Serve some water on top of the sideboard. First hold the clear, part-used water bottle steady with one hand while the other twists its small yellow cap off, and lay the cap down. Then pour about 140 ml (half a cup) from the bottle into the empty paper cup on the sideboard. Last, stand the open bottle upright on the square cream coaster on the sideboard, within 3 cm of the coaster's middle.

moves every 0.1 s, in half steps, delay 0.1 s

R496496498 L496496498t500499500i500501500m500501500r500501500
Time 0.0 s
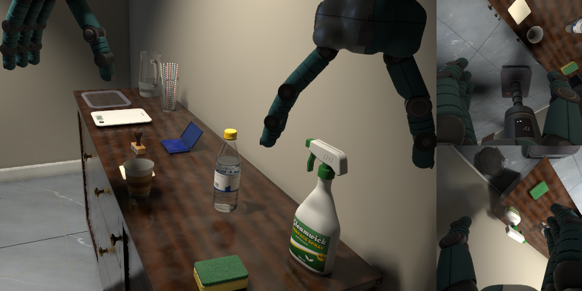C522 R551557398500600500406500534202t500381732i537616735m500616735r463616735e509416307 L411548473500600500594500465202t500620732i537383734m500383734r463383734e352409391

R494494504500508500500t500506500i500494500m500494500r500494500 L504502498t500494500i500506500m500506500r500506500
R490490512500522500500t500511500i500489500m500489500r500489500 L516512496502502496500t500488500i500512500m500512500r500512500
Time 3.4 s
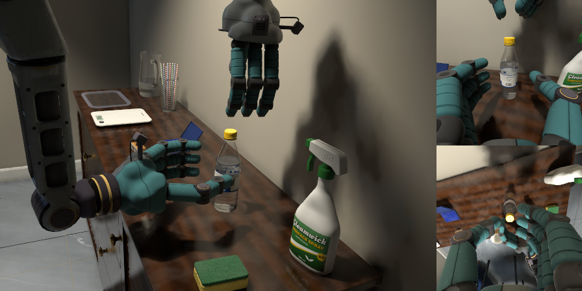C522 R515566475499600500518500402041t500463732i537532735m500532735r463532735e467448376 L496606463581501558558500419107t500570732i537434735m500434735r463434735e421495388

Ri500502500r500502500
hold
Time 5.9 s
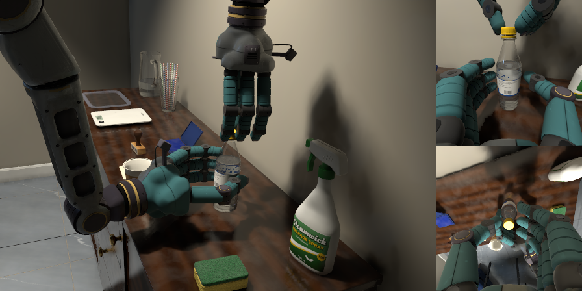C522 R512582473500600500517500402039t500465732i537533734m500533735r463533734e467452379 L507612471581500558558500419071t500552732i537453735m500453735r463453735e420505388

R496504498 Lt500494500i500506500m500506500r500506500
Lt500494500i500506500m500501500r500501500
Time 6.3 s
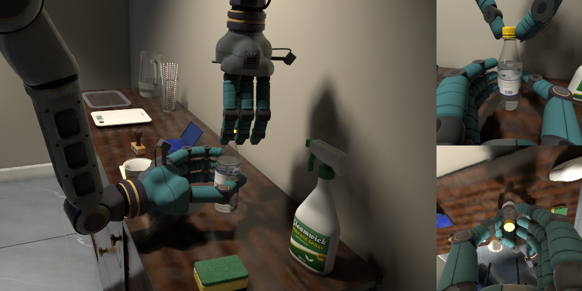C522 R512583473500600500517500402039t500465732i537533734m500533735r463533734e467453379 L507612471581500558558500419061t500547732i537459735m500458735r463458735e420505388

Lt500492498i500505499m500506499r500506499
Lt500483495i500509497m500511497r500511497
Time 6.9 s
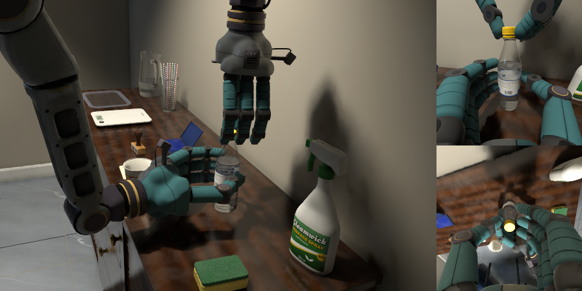C522 R512583473500600500517500402039t500465732i537533734m500533735r463533734e466452379 L507612471581500558558500419054t500543731i537462734m500460734r463460734e420506388

Lt500479494r500512497
hold
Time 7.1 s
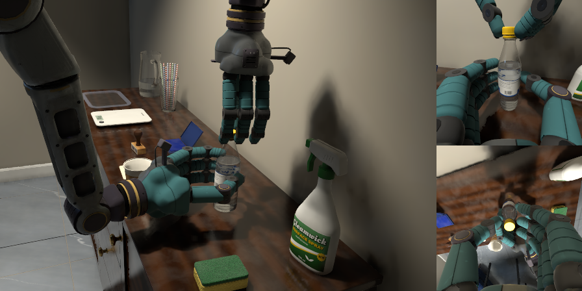C522 R512583473500600500517500402039t500465732i537533734m500533735r463533734e466452379 L507612471581500558558500419053t500542731i537463734m500460734r463460734e420505388

hold
R498498496t500503500i500497500m500497500r500497500
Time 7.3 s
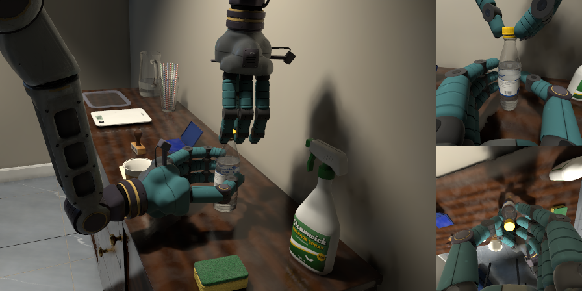C522 R512583473500600500517500402039t500465732i537533734m500533735r463533734e466452379 L508612471581500558558500419052t500541731i537463734m500461734r463460734e420505388

R498498494t500504500i500495500m500495500r500496500
R498498494t500504500r500496500
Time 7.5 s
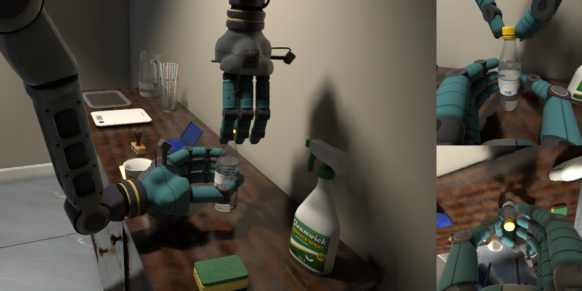C522 R512583473500600500517500402039t500466732i537532734m500532735r463533734e466452379 L508612471581500558558500419052t500541731i537463734m500461734r463460734e420505388

Rt500504500i500495500m500495500r500496500
Rt500504500i500495500m500495500r500496500
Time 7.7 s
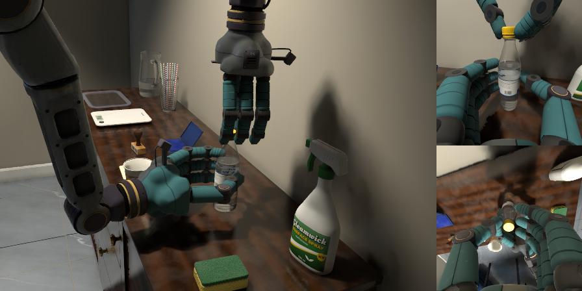C522 R512583472500600500517500402031t500469732i537528734m500528735r463529734e466452378 L507612471581500558558500419052t500541731i537463734m500461734r463460734e420505388

Rt500504500m500495500r500496500
Rt500504500i500495500m500495500r500496500
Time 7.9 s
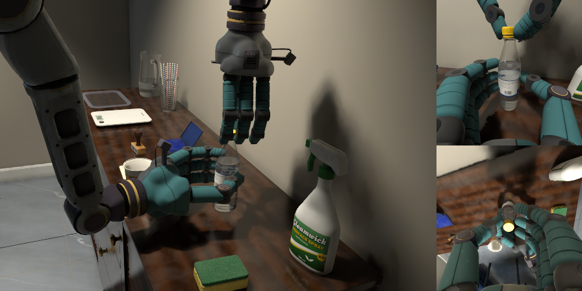C522 R512583472500600500517500402026t500471732i537526734m500525735r463527734e466452378 L507612471581500558558500419052t500541731i537463734m500461734r463460734e420505388

Rt500504500i500495500m500495500r500496500
Rt500499500i500495500m500495500r500496500
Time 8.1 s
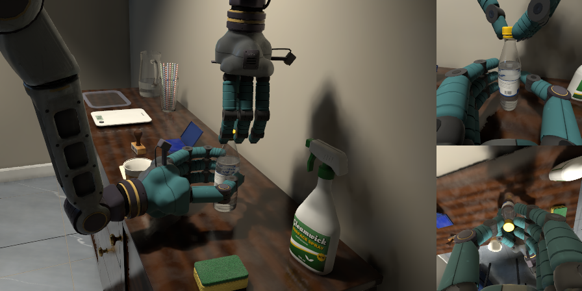C522 R512583472500600500517500402023t500472732i537524734m500523735r463525734e466452379 L507612471581500558558500419052t500541731i537463734m500461734r463460734e420505388

Rt500499500i500495500m500499500r500496500
Ri500495500r500496500
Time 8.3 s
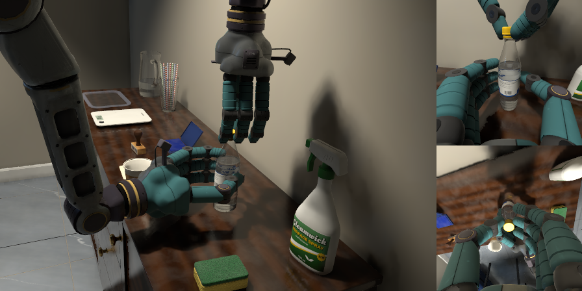C522 R512583472500600500517500402021t500472732i537520734m500521735r463522734e466452379 L507612471581500558558500419052t500541731i537463734m500461734r463460734e420506388

Ri500495500r500496500
Ri500495500r500496500
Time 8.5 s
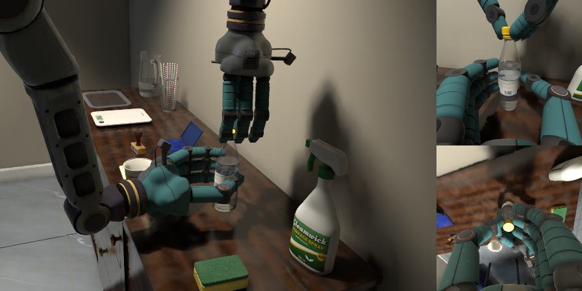C522 R512583472500600500517500402022t500472732i537518734m500521735r463521734e466452379 L507612471581500558558500419052t500541731i537463734m500461734r463460734e420506388

Ri500495500r500496500
Ri500495500r500496500
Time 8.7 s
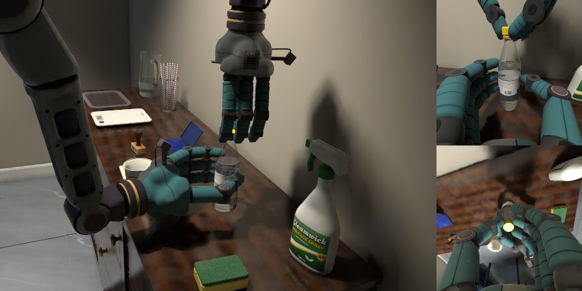C522 R512583472500600500517500402022t500472732i537515734m500522735r463518734e466452378 L507612471581500558558500419052t500541731i537463734m500461734r463460734e420506388

Ri500495500r500495500
Rr500495500
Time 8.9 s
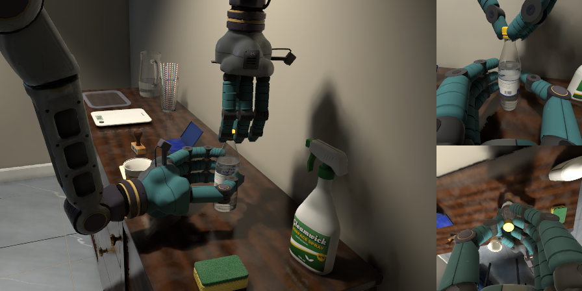C522 R512583472500600500517500402022t500472732i537512735m500522735r463516734e466452379 L507612471581500558558500419052t500541731i537463734m500461734r463460734e420506388

Rt500501500i500500499m500499500r500501500
Rt500511496i500496498m500494498r500497498
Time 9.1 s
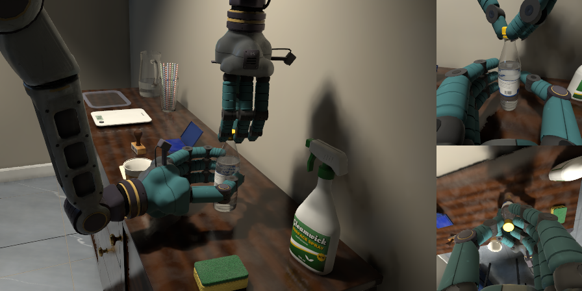C522 R512583472500600500517500402022t500472732i537509735m500522735r463514735e466452379 L507612471581500558558500419052t500541731i537463734m500461734r463460734e420506388

Rt500521492i500491496m500489496r500491496
R498496498502498500500t500522491i500490496m500488495r500489495
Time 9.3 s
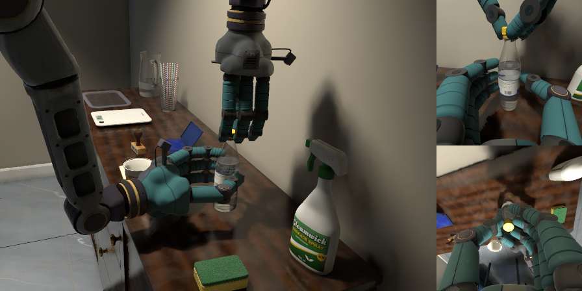C522 R512583472500600500517500402018t500474731i537508733m500521735r463514734e466452379 L507612471581500558558500419052t500541731i537463734m500461734r463460734e420505388

R498494498502490500500t500516494i500495498m500489496r500490496
R498494500500482500500t500516494i500497499m500487496r500488496
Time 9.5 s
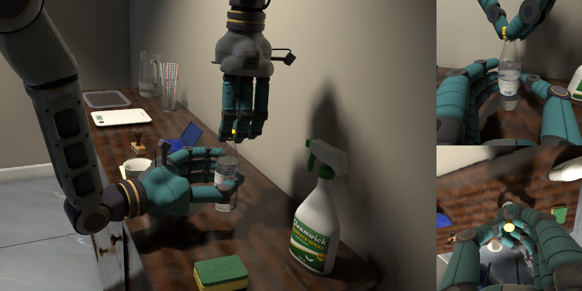C522 R512583472500600500518500402016t500477730i537502731m500521734r463514734e467452378 L507612471581500558558500419052t500541731i537463734m500461734r463460734e420506388

R496494502500472500500t500519492i500497499m500486495r500487495
R496494502500466500500t500515494i500499500m500488496r500490496
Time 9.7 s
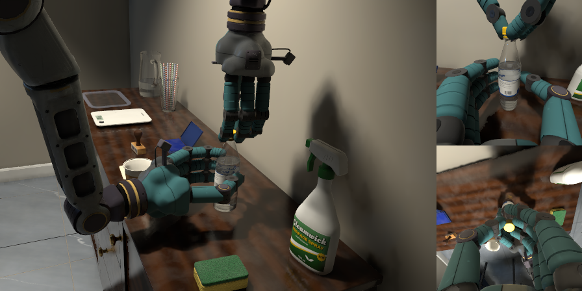C522 R512584472500600500527500404015t500477730i537500730m500520734r463513734e467453378 L507612471581500558558500419052t500541731i537463734m500461734r463460734e420506388

R496494502502460500500t500518493i500499500m500487496r500489496
R496494504502454500500t500520492i500499500m500485495r500487495
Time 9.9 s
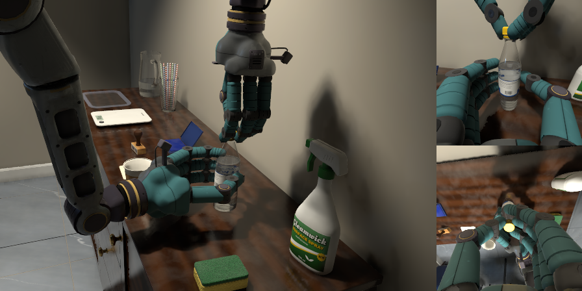C522 R512583473500600500540500408015t500477730i537499730m500520734r463513734e468453378 L507612471581500559559501419052t500542731i537464734m500461733r463461734e420505388

R496494504502446500500t500523490i500497498m500484494r500486494
R494494506502440500500t500522490
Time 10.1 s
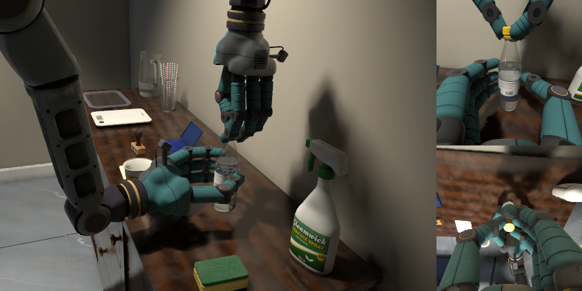C522 R512583473500600500551500414015t500477730i537499730m500520735r463513734e469453378 L507612471581500559559501419051t500542731i537465734m500462733r463461734e421505388

R492494506502430500500
R492494506502420498500i500499500
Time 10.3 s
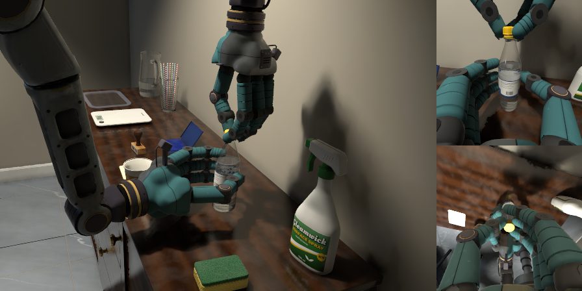C522 R511583474499600500573500432014t500478730i537497729m500520735r463513734e471455378 L508612472580500560560501420051t500542731i537465733m500463733r463462733e421505388

R490494506502406498500
R486494506502396500500
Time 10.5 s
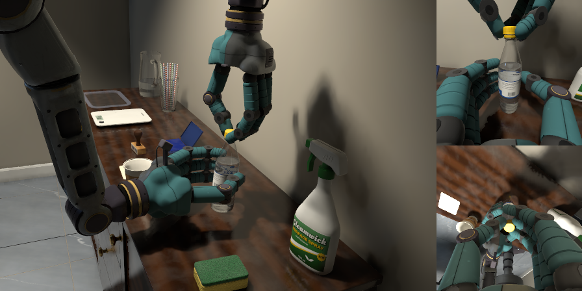C522 R511583475500600499591500458014t500478730i537496729m500520735r463513734e472455377 L508612472580500560560501420051t500542731i537465733m500463733r463462733e421505388

R484494504502394500500
R486494500502394500500
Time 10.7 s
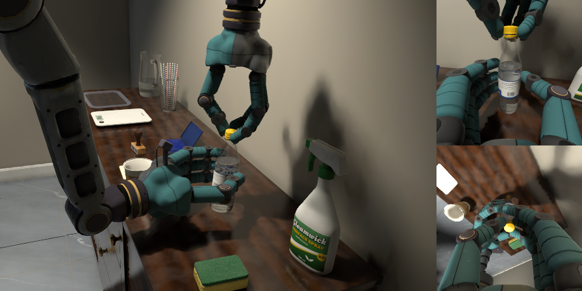C522 R509583476500600499599500487014t500478730i537496729m500520735r463514734e473456377 L508612471580500559559501420051t500541731i537465734m500463733r463462733e421505388

R486494498502396500500
R486494496502396502500
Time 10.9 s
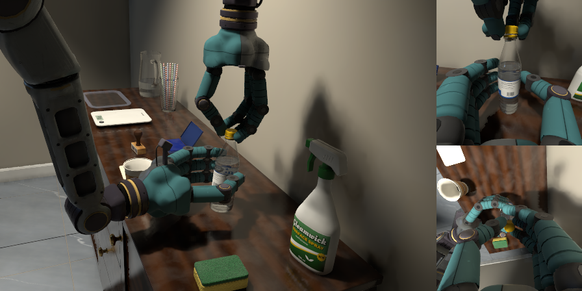C522 R508583476500600500593500537014t500479730i537496729m500520735r463514734e475455376 L508611471581500559559500419050t500541731i537464734m500462733r463462733e421505388

R486496494500396502500t500520491m500483493r500484493
R486496490500396500500e526516491
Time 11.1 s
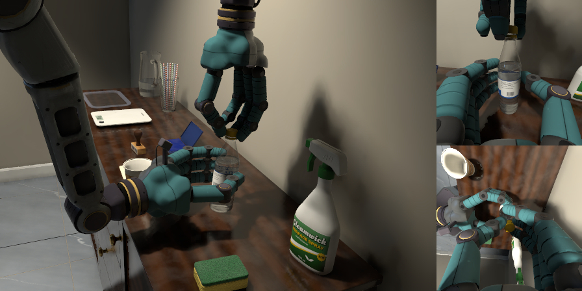C522 R507583476500600500578500563014t500479730i537496729m500520735r463514734e476454375 L508611471581500559559500419050t500541731i537464734m500462734r463462733e420505388

R488496488500396500500
R492496486500398500500
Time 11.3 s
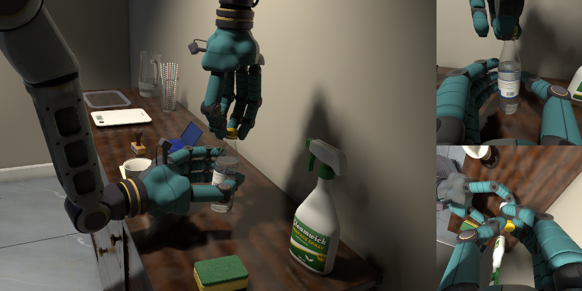C522 R505583474500600500538500592014t500479730i537496729m500520735r463514734e480454372 L507611472581501559559499419050t500541731i537464734m500462734r463462733e420505388

R494496488500398500500
R496496488500396500500
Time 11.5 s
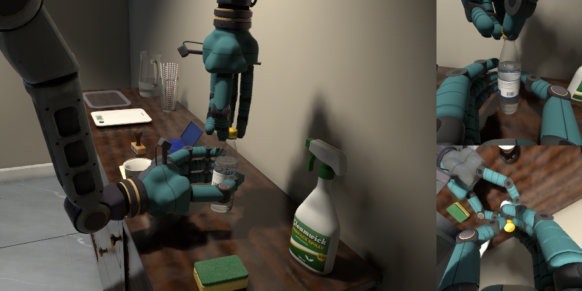C522 R505583473500600499510501600014t500479730i537496729m500520735r463514734e482453371 L507611472581500559559499419050t500541731i537464734m500462734r463462733e420505388

R496496486500396500500
R500496486500400500500
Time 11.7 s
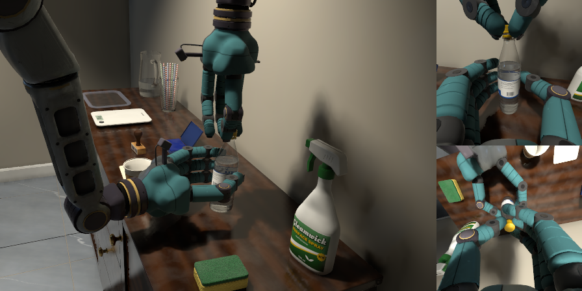C522 R505583472500600499470501595014t500479730i537496729m500520735r463514734e484453370 L507612472581500559559499419050t500540731i537463734m500462734r463462733e420505388

R502496488500402500500
R504496490500402500500 Li500512496m500510498
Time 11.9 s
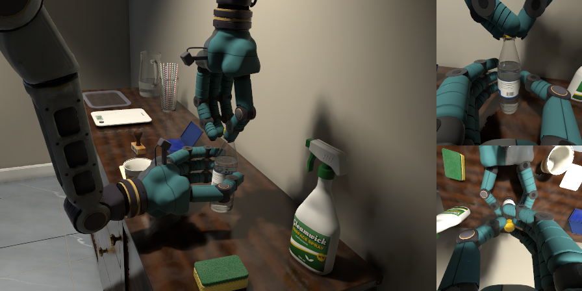C522 R505583470500600500436501577014t500478730i537496729m500520735r463514734e487453368 L507612472581500559559499419050t500540731i537463734m500462734r463462734e420505388

R504496492500400500500
R506496494500400500500
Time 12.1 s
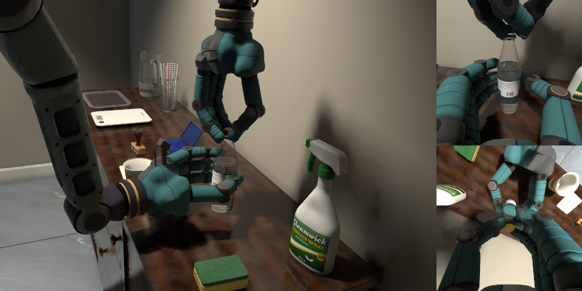C522 R506583469500600500408500539014t500478730i537496729m500520734r463514734e491454365 L507612471581500559559499419050t500540731i537463734m500462734r463462734e420505389

R508496494500402500500e526534495
R508496496500400500500e540552489
